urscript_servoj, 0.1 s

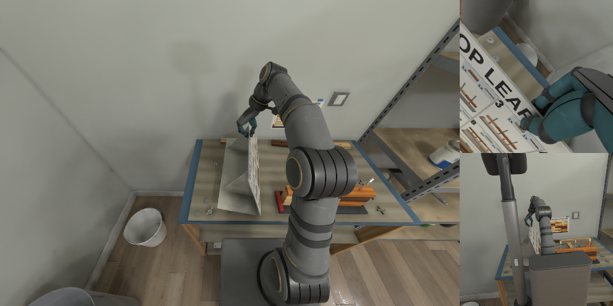R joints -2 19 3 69 20 90 -86, 472 84 329, 0 -27 -96, -3 96 -27, 0, tips 14 34 103, 17 43 105, 3 43 103. Torso joints 590. Base. Head 0 47. Camera 20 159 713, 68 0 -73, 0 -100 0
servoj([-0.0435, 0.3390, 0.0452, 1.2057, 0.3547, 1.5780, -1.5051])
rq_move(255)
set_thumb([0.014, 0.034, 0.103])
set_index([0.017, 0.043, 0.105])
set_middle([0.003, 0.043, 0.103])
set_torso([0.590])
set_base([0.000, 0.000, 0.0000])
set_head([0.0001, 0.8190])

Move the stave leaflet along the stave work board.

servoj([-0.0367, 0.3551, 0.0583, 1.2107, 0.3492, 1.5880, -1.5889])
set_thumb([0.016, 0.059, 0.090])
set_index([0.016, 0.027, 0.096])
set_middle([0.003, 0.038, 0.100])
set_base([0.000, 0.000, 0.0001])
